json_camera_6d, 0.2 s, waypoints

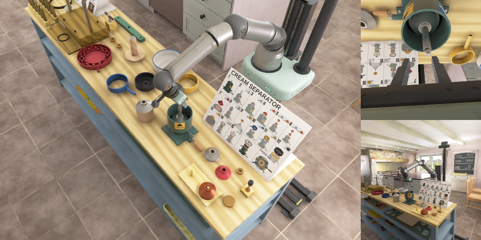R 4 -79 1326, 31 31 90, -69 -58 44, 40. Base. Camera 2049, 0 -60 -80
{"arm": {"position": [0.004, -0.079, 1.326], "rotation": [-0.658, 0.752, -0.035, -0.687, -0.580, 0.438], "gripper": 0.040}, "base": [0.000, 0.000, 0.000]}

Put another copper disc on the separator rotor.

{"arm": {"position": [0.018, -0.051, 1.298], "rotation": [-0.687, 0.719, -0.102, -0.680, -0.587, 0.439], "gripper": 0.043}, "base": [0.000, 0.000, 0.000]}
